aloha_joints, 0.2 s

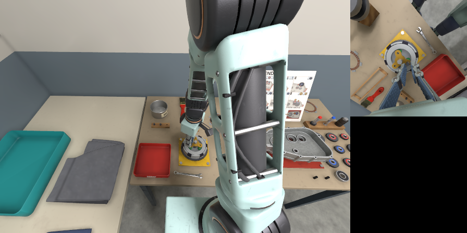R joints -30 24 -19 134 20 24 113, 361 75 124, 0 0 -100, -87 49 0, 16. Torso joints 402. Base. Camera -3 136 753, 63 1 -77, 2 -100 0
[-0.526, 0.425, -0.337, 2.344, 0.351, 0.414, 1.974, 0.12, 0.402, 0.000, 0.000, 0.000]

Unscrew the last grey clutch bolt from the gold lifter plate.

[-0.530, 0.425, -0.340, 2.346, 0.353, 0.414, 1.983, 0.12, 0.401, 0.000, 0.000, 0.000]
